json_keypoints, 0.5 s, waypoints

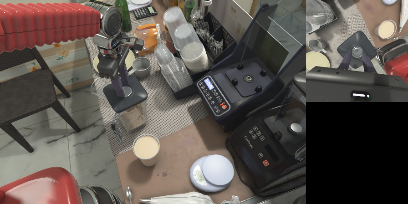R 451 295 969, 0 0 -100, -63 -77 0, 40. Camera 401 -210 1545, 17 57 -81, 92 -39 -8
{"arm": {"points": [450.4, 295.7, 1088.9, 469.6, 318.6, 968.9, 431.8, 272.3, 968.9]}}

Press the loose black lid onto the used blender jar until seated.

{"arm": {"points": [449.9, 295.5, 1064.2, 469.1, 318.5, 944.2, 431.3, 272.2, 944.1]}}
